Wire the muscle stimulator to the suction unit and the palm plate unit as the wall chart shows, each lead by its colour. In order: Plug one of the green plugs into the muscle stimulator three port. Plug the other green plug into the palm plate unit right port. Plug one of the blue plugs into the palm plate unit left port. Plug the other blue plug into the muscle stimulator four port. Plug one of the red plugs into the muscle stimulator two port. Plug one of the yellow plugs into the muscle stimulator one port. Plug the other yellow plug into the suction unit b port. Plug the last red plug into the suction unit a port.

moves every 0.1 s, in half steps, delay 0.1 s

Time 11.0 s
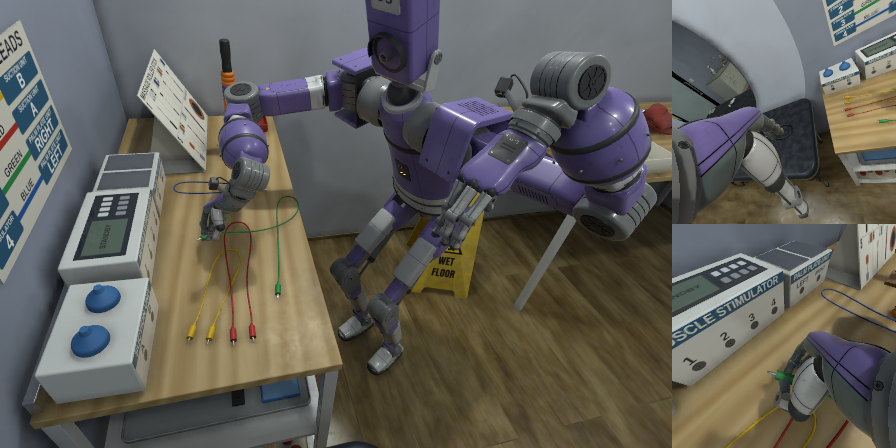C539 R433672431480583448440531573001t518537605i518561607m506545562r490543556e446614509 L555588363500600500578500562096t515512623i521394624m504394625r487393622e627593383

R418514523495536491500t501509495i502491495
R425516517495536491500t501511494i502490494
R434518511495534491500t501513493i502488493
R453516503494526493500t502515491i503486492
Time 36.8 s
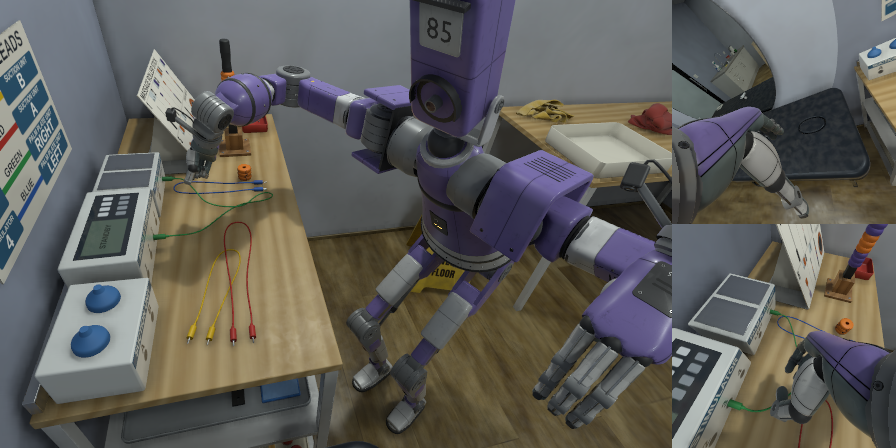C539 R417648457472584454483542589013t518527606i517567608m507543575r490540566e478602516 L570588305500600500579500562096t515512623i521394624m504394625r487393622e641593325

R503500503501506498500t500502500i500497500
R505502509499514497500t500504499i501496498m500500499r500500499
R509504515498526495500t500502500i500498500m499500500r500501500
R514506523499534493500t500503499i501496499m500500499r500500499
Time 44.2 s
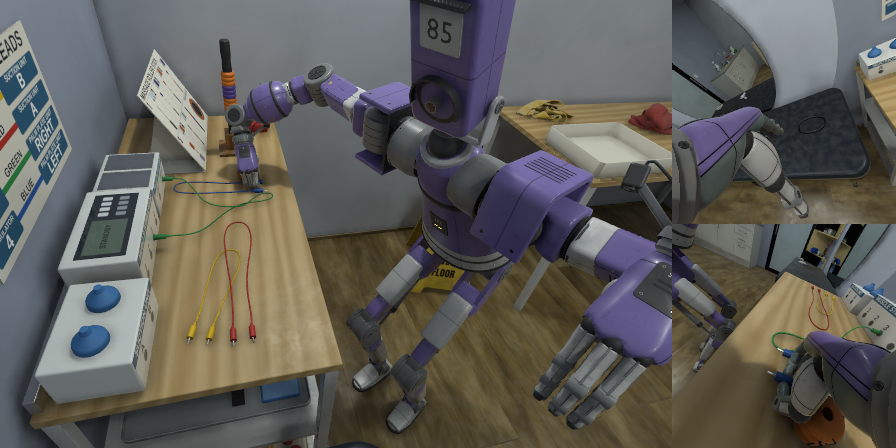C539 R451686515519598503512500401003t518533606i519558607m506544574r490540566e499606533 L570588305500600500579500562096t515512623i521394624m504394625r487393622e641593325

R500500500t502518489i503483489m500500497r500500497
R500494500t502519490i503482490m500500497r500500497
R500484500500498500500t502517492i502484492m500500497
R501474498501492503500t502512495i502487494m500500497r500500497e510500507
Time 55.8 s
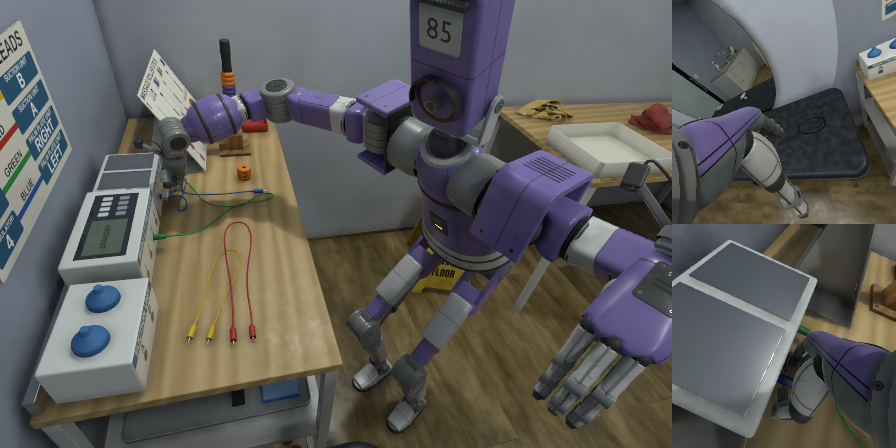C539 R391678479487588455481542589014t517526606i517567608m506544573r490540565e471609506 L570588305500600500579500562096t515512623i521394624m504394625r487393622e641593325

R509476508501534494500
R512474512501538492500
R517476512502538490500
R519478511504538491500
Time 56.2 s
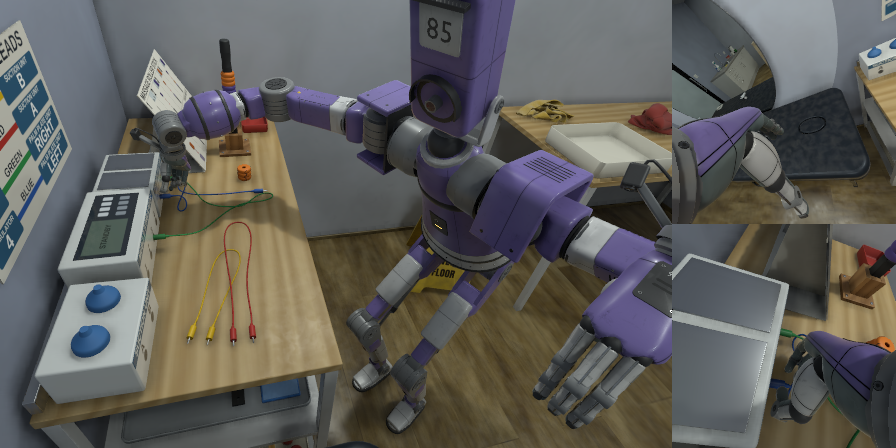C539 R392673481482589459502542591014t517527606i517567608m506543574r490540566e470608505 L570588305500600500579500562096t515512623i521394624m504394625r487393622e641593325

R521480511503538493500
R523482512501538492500
R525484513502538490500
R526486511502538490500
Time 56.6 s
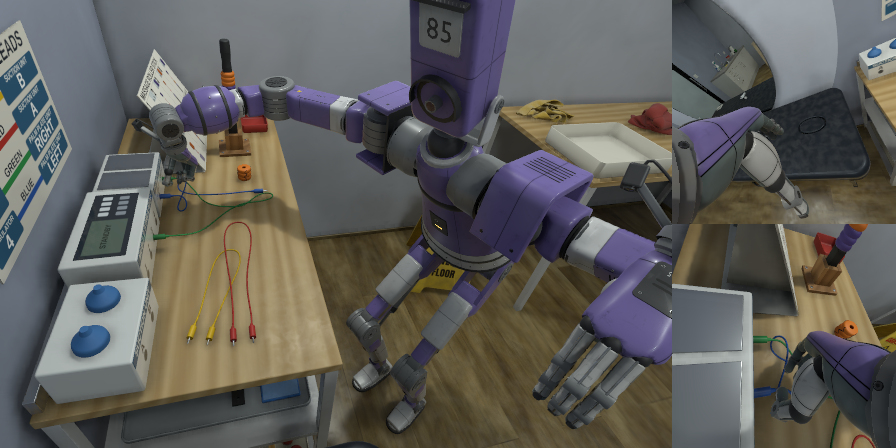C539 R397669483476591467529539587014t517527606i517567608m506543574r490540566e470607505 L570588305500600500579500562096t515512623i521394624m504394625r487393622e641593325

R526488509501538492500
R528490510501538492500
R528490510502538490500
R529492508502538490500
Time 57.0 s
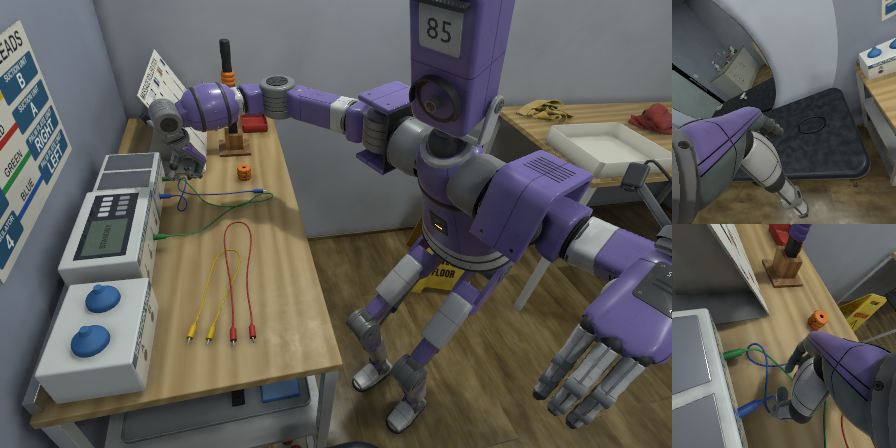C539 R403666486473593476558535573014t517527606i517567608m506543574r490540566e470606505 L570588305500600500579500562096t515512623i521394624m504394625r487393622e641593325

R529492508502538490500
R528494510502538490500
R528494510501538492500
R529494508503536493500
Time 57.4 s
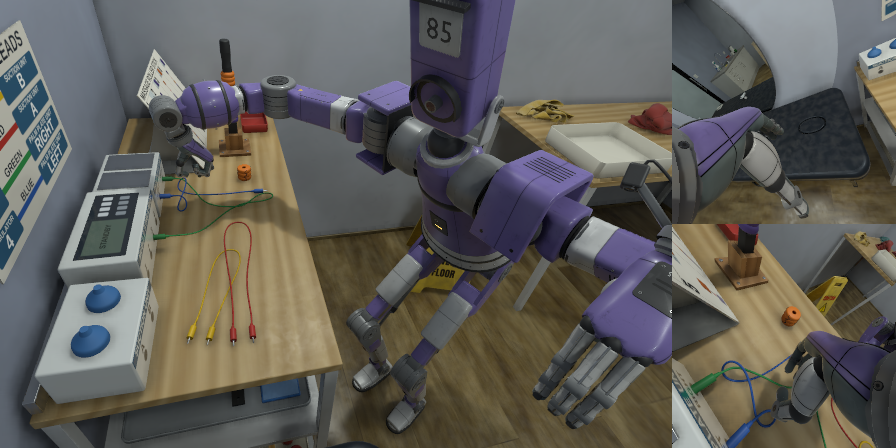C539 R409665489474596486579529553014t517527606i517567608m506543574r490540566e470606506 L570588305500600500579500562096t515512623i521394624m504394625r487393622e641593325

R529494508504536491500
R529496508502538490500
R529498508501538492500
R529496508501538492500
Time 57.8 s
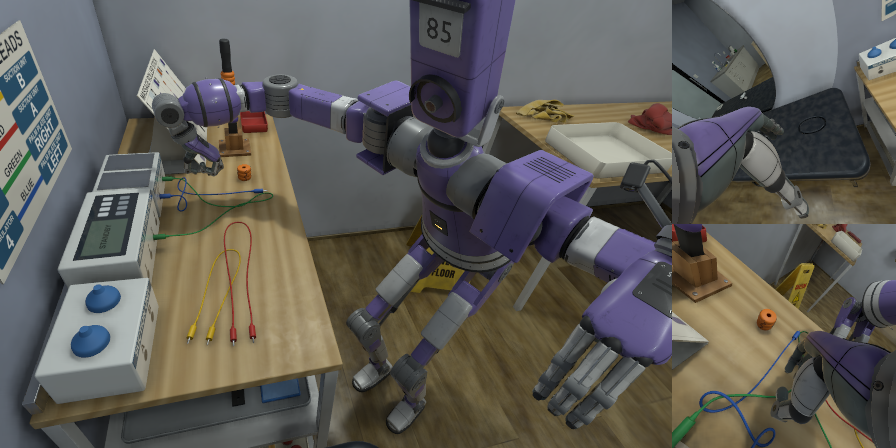C539 R415664491477597493591524533014t517527606i517567608m506543574r490540566e471606507 L570588305500600500579500562096t515512623i521394624m504394625r487393622e641593325

R529496508501538492500
R528498510501538492500
R529498508502538490500
R529498508502538490500
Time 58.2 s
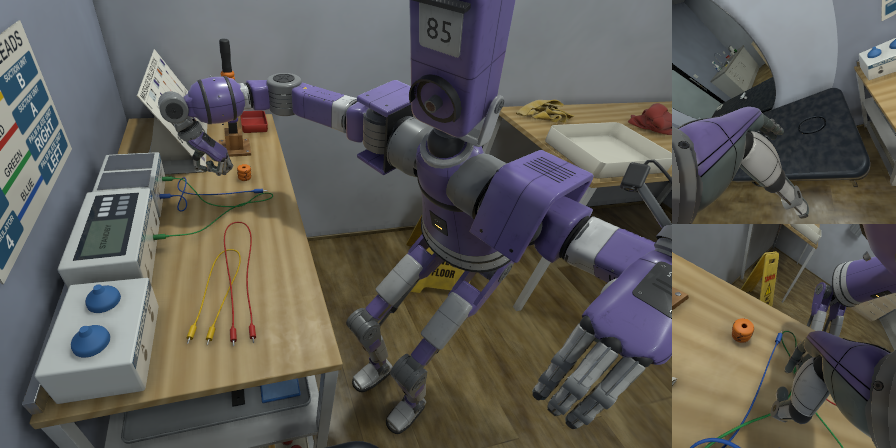C539 R422663493482598502598518503014t517527606i517567608m506543574r490540566e474606511 L570588305500600500579500562096t515512623i521394624m504394625r487393622e641593325

R529500508501538492500
R527500507501538492500
R528500510501538492500
R528502510501538492500
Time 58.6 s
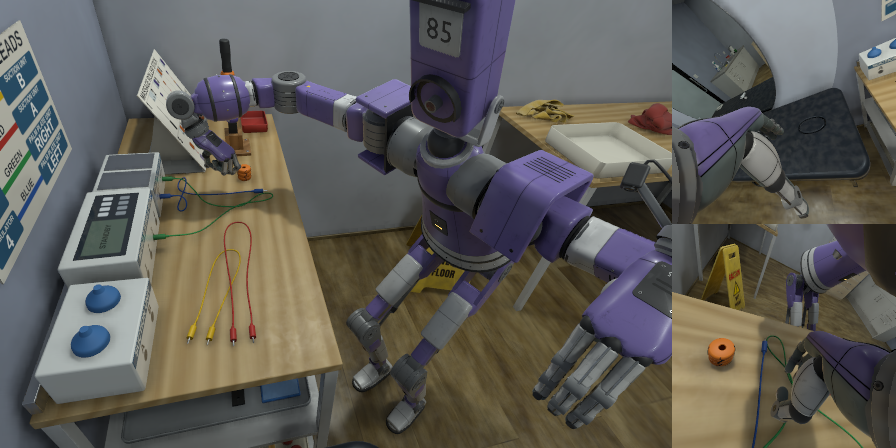C539 R429663495490599507596512474014t517527606i517567608m506543574r490540566e477606514 L570588305500600500579500562096t515512623i521394624m504394625r487393622e641593325

R528502510501538492500
R529502508501538492500
R529504508501538492500
R528506510500538491500
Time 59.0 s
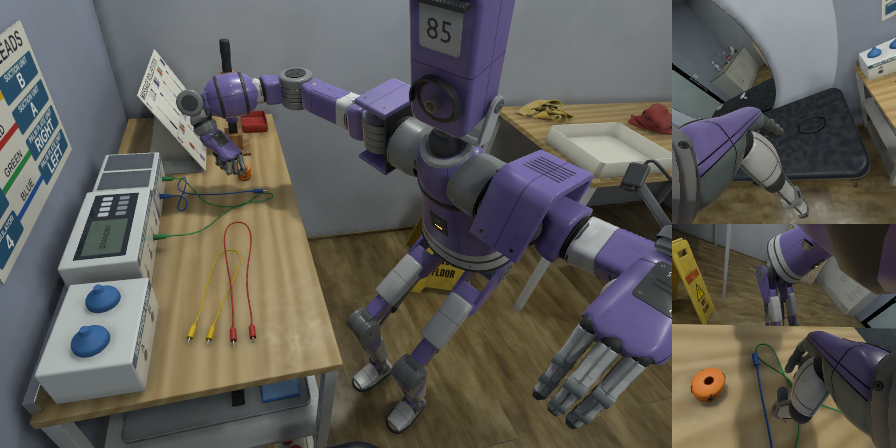C539 R435663497498599511585507449014t517527606i517567608m506543574r490540566e481605519 L570588305500600500579500562096t515512623i521394624m504394625r487393622e641593325

R528508512501538492500
R526508509501538492500
R525510509501538492500e527500523 Le501500498
R525514509501538492500
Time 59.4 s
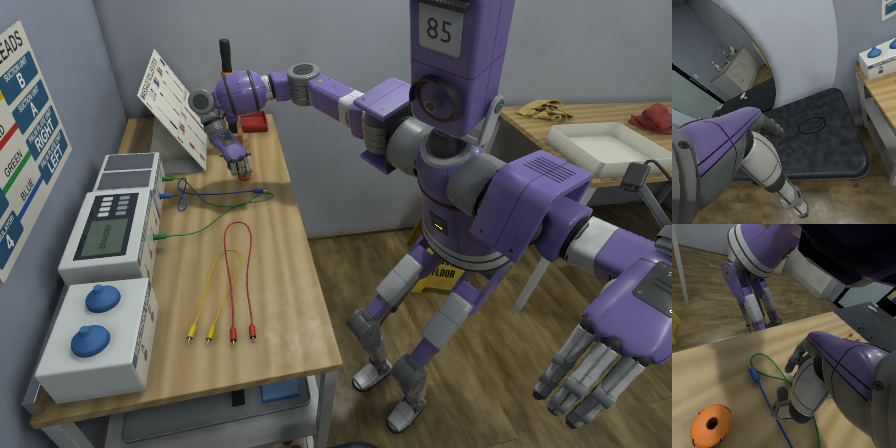C539 R442665500507599511568503427014t517527606i517567608m506543574r490540566e487603524 L570588305500600500579500562096t515512623i521394624m504394625r487393622e641593325

R525516509501538492500
R524520510502538490500
R517522507501538492500
R511524505501538492500
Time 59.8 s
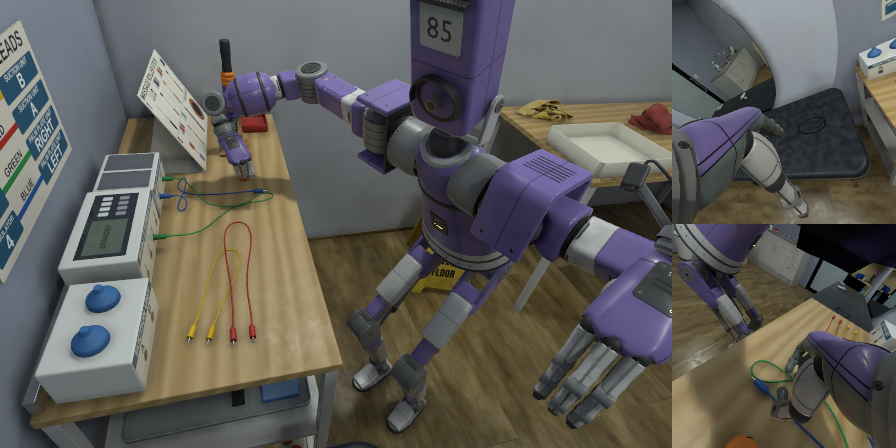C539 R447669501517598510544501410014t517527606i517567608m506543574r490540566e492603529 L570588305500600500579500562096t515512623i521394624m504394625r487393622e641593325

R507522503501538494500
R506516502500528496500
R504510502500516496500
R500504500501508498500
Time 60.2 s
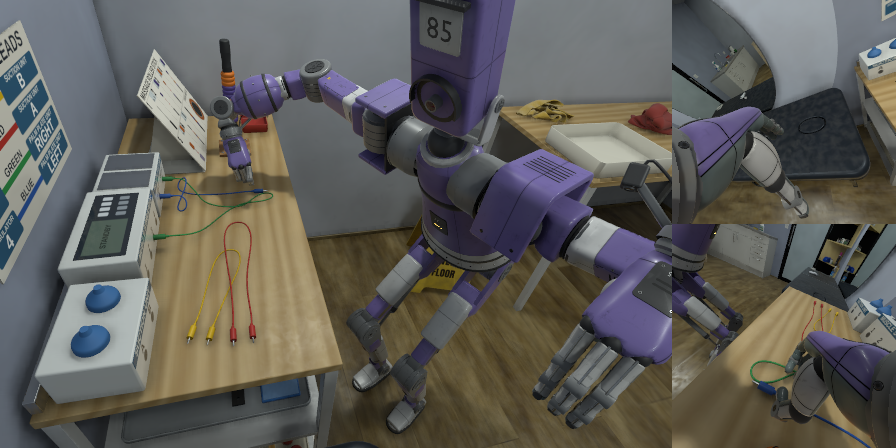C539 R449672502523597506523500403014t517527606i517567608m506543574r490540566e496602531 L570588305500600500579500562096t515512623i521394624m504394625r487393622e641593325

R500502500
hold
hold
hold
hold
